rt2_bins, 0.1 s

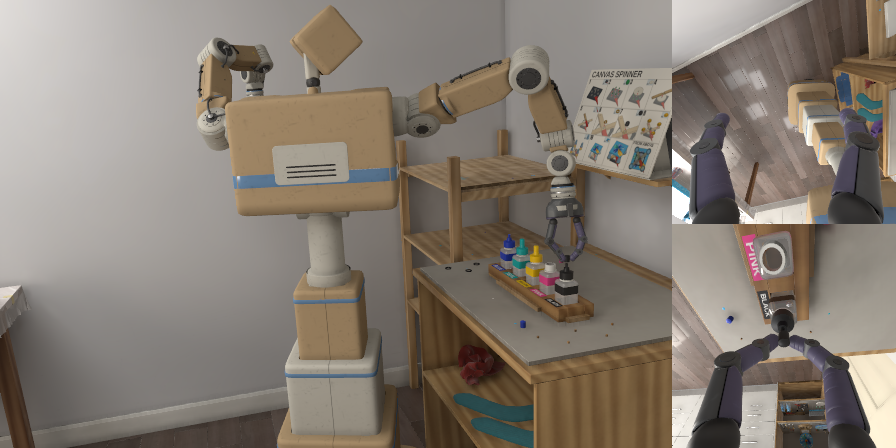R -70 -633 168, -20 -3 -98, 17 -99 0, 9, tips 0 -13 146, 0 13 146. L 454 280 450, 0 0 -100, 0 -100 0, 126, tips 0 75 146, 0 -74 147. Base. Camera -1634 -292 679, 96 15 -24, 14 -99 -8

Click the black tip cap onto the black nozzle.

0 127 128 127 128 128 128 255 128 128 128 128 128 128 128 128 128 128 128 128 0 128 128 128 128 128 128 128 128 128
